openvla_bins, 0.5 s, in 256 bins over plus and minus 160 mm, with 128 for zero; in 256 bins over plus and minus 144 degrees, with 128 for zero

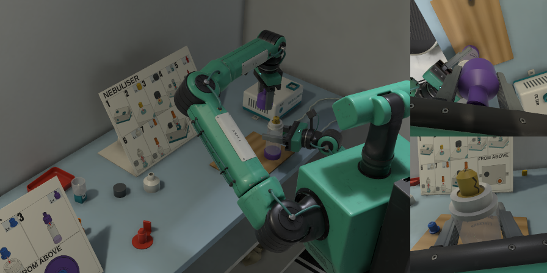R 213 -15 1998, -91 -16 38, 40 -55 73, 51. L 192 -114 1919, -2 80 61, -32 -58 75, 51. Camera 2139, 2 -80 -60

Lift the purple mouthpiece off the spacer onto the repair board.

128 128 128 128 128 128 95 86 192 180 127 147 142 96
